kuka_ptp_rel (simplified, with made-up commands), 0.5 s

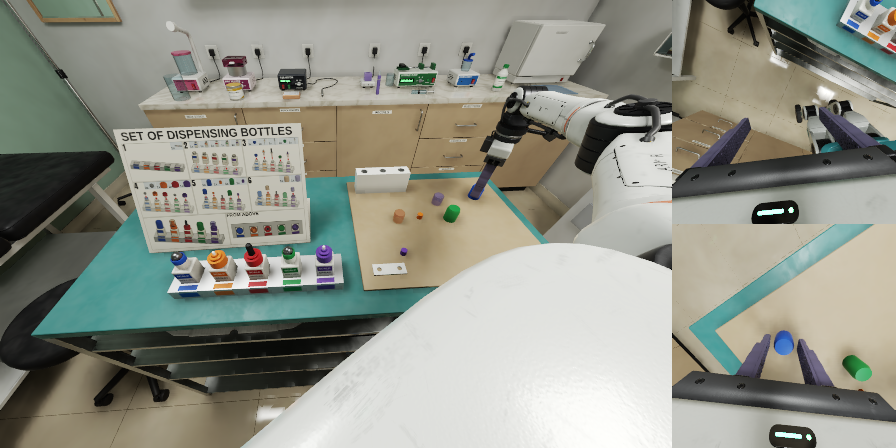R joints 98 77 -116 35 -74 82 -62, 338 -758 41, -1 0 -100, -31 95 0, 50. L joints 123 71 -91 121 116 -109 54, 330 310 250, 0 0 -100, 0 -100 0, 128. Torso joints 370. Base. Head -36 46. Camera 135 -47 480, 56 -41 -72, -59 -81 0

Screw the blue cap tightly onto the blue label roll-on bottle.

R: PTP_REL {A1 -0.96, A2 0.12, A3 -0.04, A4 0.34, A5 0.62, A6 -0.82, A7 0.08}
R: GRIP(29.3)
